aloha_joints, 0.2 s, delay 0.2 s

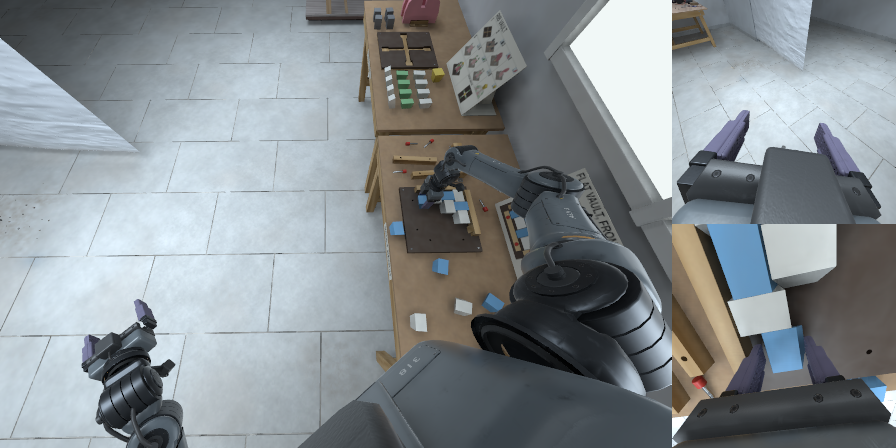R joints 20 61 -46 54 -56 -9 13, 344 -615 48, 0 0 -100, -81 58 0, 55. L joints -21 25 5 130 10 -50 13, 485 392 356, 86 25 -44, 20 -96 -17, 94. Torso joints 578. Base. Head -36 69. Camera 205 -33 926, 29 -21 -93, -59 -81 0
[-0.374, 0.429, 0.086, 2.269, 0.174, -0.881, 0.219, 1.00, 0.352, 1.065, -0.806, 0.935, -0.971, -0.152, 0.222, 0.59, 0.578, 0.000, 0.000, 0.000, -0.632, 1.200]

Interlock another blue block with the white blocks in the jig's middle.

[-0.375, 0.429, 0.087, 2.270, 0.173, -0.881, 0.219, 1.00, 0.148, 1.182, -0.754, 1.204, -0.737, -0.219, 0.343, 0.59, 0.578, 0.000, 0.000, 0.000, -0.632, 1.200]
